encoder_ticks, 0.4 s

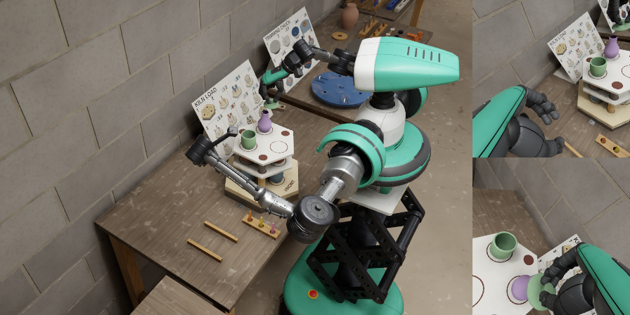R joints 84 27 -55 117 64 -98 47, 427 12 372, -1 0 -100, 86 50 -1, 9, tips 15 32 124, 24 53 125, 7 57 125, -10 43 56, -22 41 51. L joints 64 101 -42 98 131 -81 -21, 378 419 385, -18 -29 -94, -87 50 2, 25, tips 15 -27 125, 24 -67 125, 7 -67 125, -10 -40 66, -21 -40 59. Torso joints 273. Base. Camera -229 1168 1322, 42 -60 -68, -82 -57 -1
3008,2357,1419,3377,2778,935,2586,9,15,32,124,24,53,125,7,57,125,-10,43,56,-22,41,51,2776,3203,1567,3164,3537,1128,1813,25,15,-27,125,24,-67,125,7,-67,125,-10,-40,66,-21,-40,59,273,0,0,2048

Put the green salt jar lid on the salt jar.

3032,2150,1318,3210,2669,980,2636,0,16,45,120,22,47,122,6,50,122,-10,43,56,-21,41,52,2776,3203,1566,3164,3538,1128,1813,25,15,-27,125,24,-68,125,7,-68,125,-10,-40,66,-21,-40,59,273,0,0,2048
